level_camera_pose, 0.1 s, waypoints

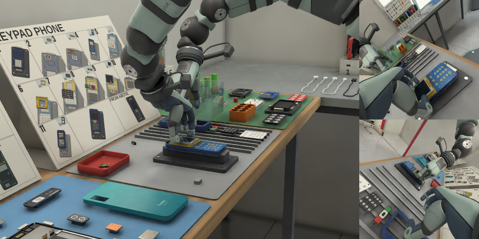R 21 298 1104, 10 99 -5, -43 0 -90, 34, tips 13 7 93, 13 72 94, 5 37 62, -8 34 55. L 6 316 943, 15 98 -16, -44 -8 -89, 20, tips 14 -16 91, 14 -60 92, 5 -37 56, -8 -35 50. Base. Camera 354, -1 28 96, 100 2 0
R505574526510599495457500410034t500500500i500500500m500500500r500500500 L501579486515598484456492411020t500500500i500500500m500500500r500500500 B500500500

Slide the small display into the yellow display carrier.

Rr500500499 L502579486514598484456492411021t500501500i500499500
